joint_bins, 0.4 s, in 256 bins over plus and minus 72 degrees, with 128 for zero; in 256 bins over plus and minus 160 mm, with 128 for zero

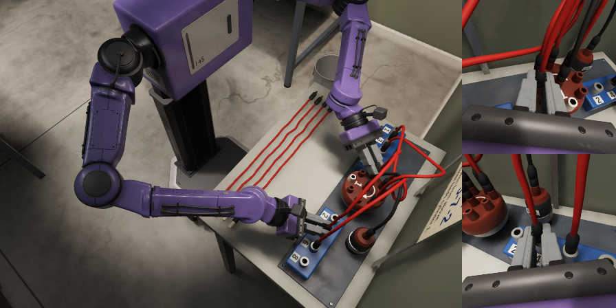R joints 63 54 95 99 21 20 46, 635 -147 92, 76 49 -42, 54 -84 0, 14. L joints 76 40 85 101 1 47 65, 643 64 129, 84 -34 -43, -37 -93 0, 14. Torso joints 785. Base. Camera 645 -455 867, -37 34 -86, 73 69 -4

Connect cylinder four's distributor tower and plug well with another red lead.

123 135 138 140 117 131 133 0 131 130 129 133 127 131 127 0 127 128 128 128
